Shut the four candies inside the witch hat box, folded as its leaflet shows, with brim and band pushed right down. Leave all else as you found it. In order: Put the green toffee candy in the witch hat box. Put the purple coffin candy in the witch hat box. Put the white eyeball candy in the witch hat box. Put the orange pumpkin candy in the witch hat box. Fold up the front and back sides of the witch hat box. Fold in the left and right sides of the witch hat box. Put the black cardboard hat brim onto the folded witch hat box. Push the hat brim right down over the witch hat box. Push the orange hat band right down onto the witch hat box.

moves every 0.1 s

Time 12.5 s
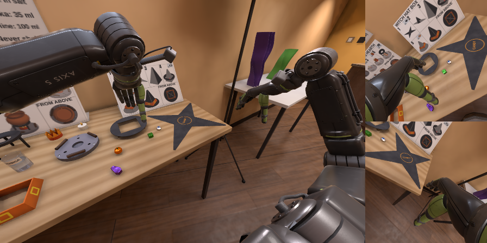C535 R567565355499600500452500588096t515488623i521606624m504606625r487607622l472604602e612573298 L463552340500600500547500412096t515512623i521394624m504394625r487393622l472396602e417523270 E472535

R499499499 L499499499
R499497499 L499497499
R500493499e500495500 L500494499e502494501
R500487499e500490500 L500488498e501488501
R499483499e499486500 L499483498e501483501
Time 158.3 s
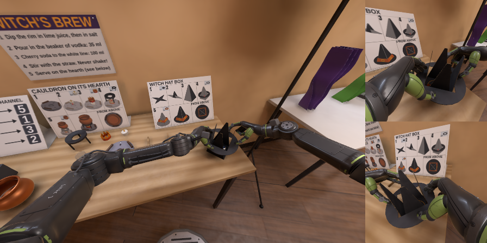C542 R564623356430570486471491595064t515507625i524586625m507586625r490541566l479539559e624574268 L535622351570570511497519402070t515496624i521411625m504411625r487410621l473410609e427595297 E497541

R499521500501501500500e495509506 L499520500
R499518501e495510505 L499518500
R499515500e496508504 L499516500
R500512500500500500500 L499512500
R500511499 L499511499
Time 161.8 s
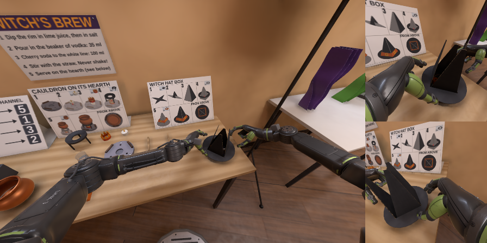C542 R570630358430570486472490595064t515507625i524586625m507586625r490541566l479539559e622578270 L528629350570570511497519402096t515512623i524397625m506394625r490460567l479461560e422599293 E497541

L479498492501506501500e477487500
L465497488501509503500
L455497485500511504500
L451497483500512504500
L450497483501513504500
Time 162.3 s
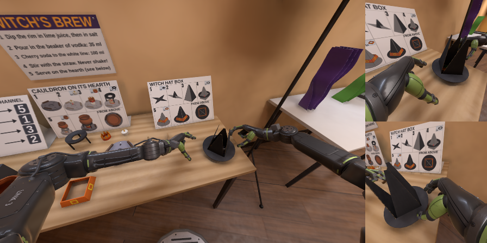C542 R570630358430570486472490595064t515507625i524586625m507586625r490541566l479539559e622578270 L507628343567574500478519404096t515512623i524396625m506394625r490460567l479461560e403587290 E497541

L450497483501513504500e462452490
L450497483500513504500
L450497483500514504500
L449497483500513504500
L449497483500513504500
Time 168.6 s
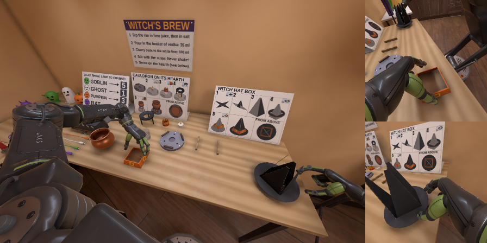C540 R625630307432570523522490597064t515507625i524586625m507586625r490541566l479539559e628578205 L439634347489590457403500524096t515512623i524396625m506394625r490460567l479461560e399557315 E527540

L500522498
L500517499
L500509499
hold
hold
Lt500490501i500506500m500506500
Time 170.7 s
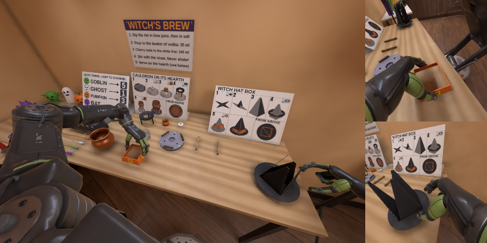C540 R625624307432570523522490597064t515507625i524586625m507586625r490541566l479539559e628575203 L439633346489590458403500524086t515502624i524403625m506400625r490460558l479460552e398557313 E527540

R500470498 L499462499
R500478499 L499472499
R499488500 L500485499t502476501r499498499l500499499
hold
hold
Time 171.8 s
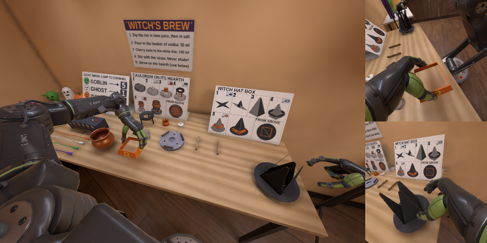C540 R626613307432570523522490597064t515507625i524586625m507586625r490541566l479539559e629571201 L439619347489590457403500524086t516503625i524403625m506400625r490458556l478458551e395555311 E527540

hold
L499487507
L499473515500499500500
L501464523500498500500
L505460530500497500500
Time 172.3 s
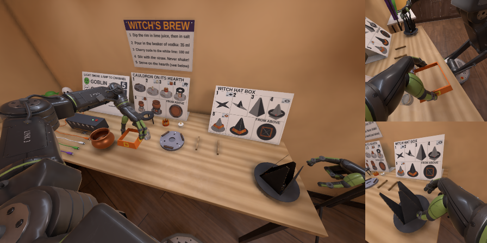C540 R626613307432570523522490597064t515507625i524586625m507586625r490541566l479539559e629571201 L439609353490590457403500523086t516503625i524403625m506400625r490458556l478458551e398553314 E527540

L514463534500495501500
L523469535500493501500
L534476531500492500500
L542483525501492500500
L548489518501492500500
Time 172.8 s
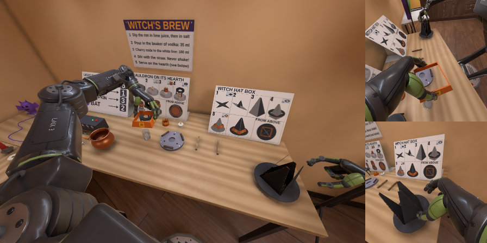C540 R625613307432570523522490597064t515507625i524586625m507586625r490541566l479539559e629571201 L453594371496590456401500510086t516503625i524403625m506401625r490458556l478458551e415548325 E527540

L551492510500491500500
L552495503500491500500t500476500r500499500
L553497497501492500500e513494506
L553498493501493500500e512492504
L553498489501493500500
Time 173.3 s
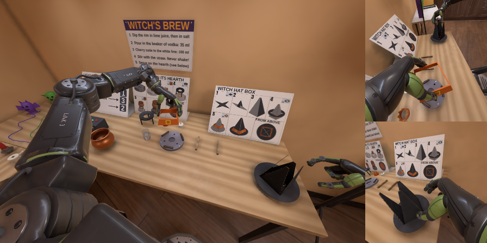C540 R625613306432570523522490597064t515507625i524586625m507586625r490541566l479539559e629571201 L482592373502590456400499495086t515503624i524403625m506400625r490457556l478458551e424545329 E527540

L553498486500493500500
L551499484500493499500
L550500482501493499500
L550499480501494500500
L550499478500494500500
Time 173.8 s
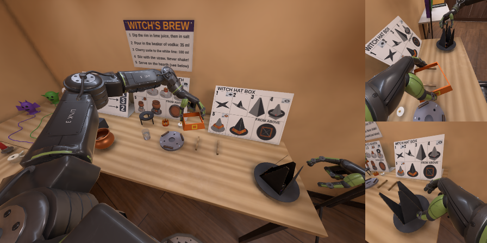C540 R625613306432570523522490597064t515507625i524586625m507586625r490541566l479539559e629571201 L514592364507590457402499482086t515503624i524403625m506400625r490457556l478458551e430542331 E527540

L549499477500494499500
L548499476501494499500
L547499475501495500500
L547499474500495500500e530488502
L547499474500495499500e532487500
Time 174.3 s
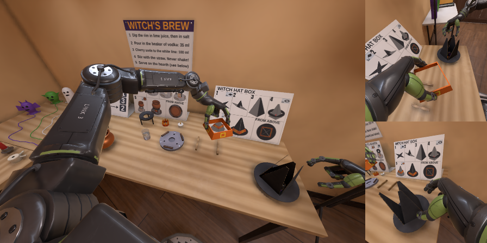C540 R625613306432570523522490597064t515507625i524586625m507586625r490541566l479539559e629571201 L541592351512590458404499472086t515503624i524403625m506400625r490457556l478458551e443537333 E527540

L547499473500495499500
L546499472500495500500e538485496
L545498471501495500500e543475490
L544498471501495499500e547471484
L544499470500495499500e550473479
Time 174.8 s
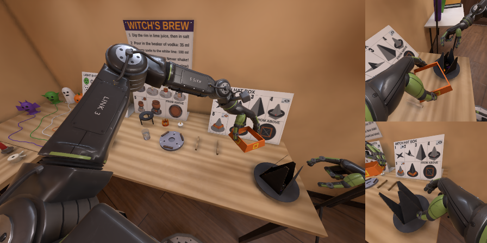C540 R625613306432570523522490597064t515507625i524586625m507586625r490541566l479539559e628571201 L567591336516590459407500464086t515503624i524403625m506400625r490457556l478458551e465525329 E527540

L543499470500496500500e550479476
L543498470501496500500e550484473
L543498471500495500500e549488470
L543498471500495499500e548493468
L540498472501496499500e543497467
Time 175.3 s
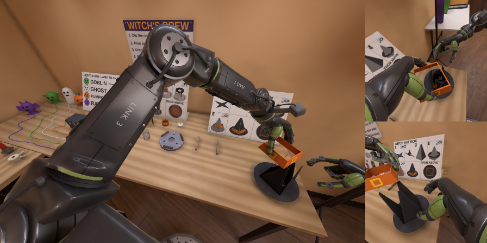C540 R625613307432570523522490597064t515507625i524586625m507586625r490541566l479539559e628571201 L591591320519590461410500456086t515503624i524403625m506400625r490457556l478458551e491517314 E527540

L531498477500497500500e535500472
L521497484500498500500e524501479
L510498492e513502489
Le505503496
L498499500500499499500
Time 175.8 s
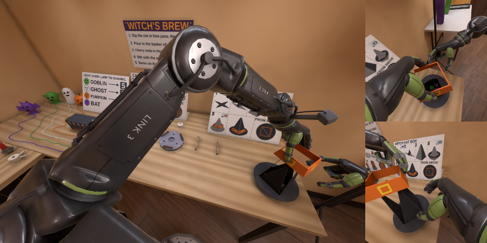C540 R625613307432570523522490597064t515507625i524586625m507586625r490541566l479539559e628571201 L600591315520590461411499454086t515503624i524403625m506400625r490457556l478458551e501516305 E527540

hold
hold
hold
hold
L497499500
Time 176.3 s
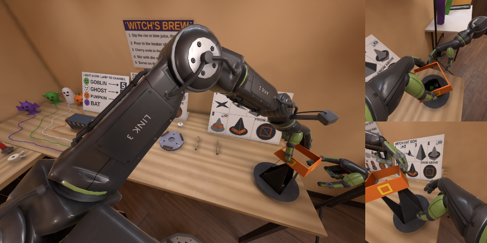C540 R625613307432570523522490597064t515507625i524586625m507586625r490541566l479539559e628571201 L600591315520590461411500453086t515503624i524403625m506400625r490457556l478458551e501516304 E527540

hold
hold
L498498499t501477501m499512500
hold
hold
E492500
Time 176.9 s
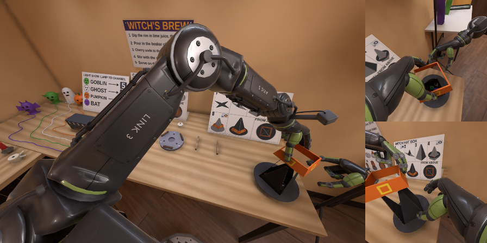C540 R625613307432570523522490597064t515507625i524586625m507586625r490541566l479539559e628571201 L599591315520590461411500453086t515503624i523403625m506401625r490457556l478458551e501516305 E527540

E468500
E437500
E413500
E409500
E428500
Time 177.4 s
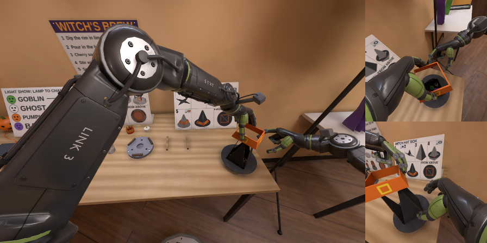C540 R589613346428570497486490599064t515507625i524586625m507586625r490541566l479539559e629571248 L562591344533590471434500425086t515503624i523403625m506401625r490457556l478458551e474516300 E506540

hold
hold
hold
hold
hold
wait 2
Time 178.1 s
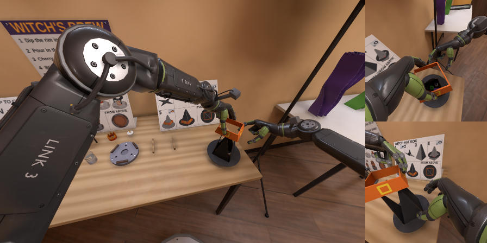C540 R576613354429570490476490597064t515507625i524586625m507586625r490541566l479539559e627571261 L550591350535590475442500419086t515503624i523403625m506401625r490457556l478458551e467516297 E500540

L495510497
L492523495501499499500
L496533498501499498500
L502537502e502530515
L506540503e506536515
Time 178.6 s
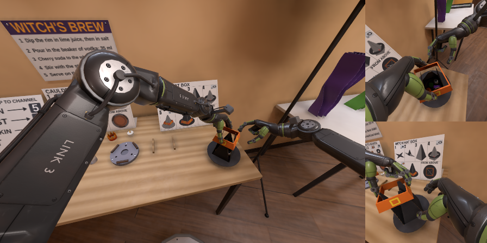C540 R577613354429570490476490597064t515507625i524586625m507586625r490541566l479539559e627571261 L550607350537590475442501418086t515503624i523403625m506401625r490457556l478458551e465524302 E500540

L506540503e508536512
L505540503e509536509
L505539503e509538507
L503535501e506534505
L500529500e503529504
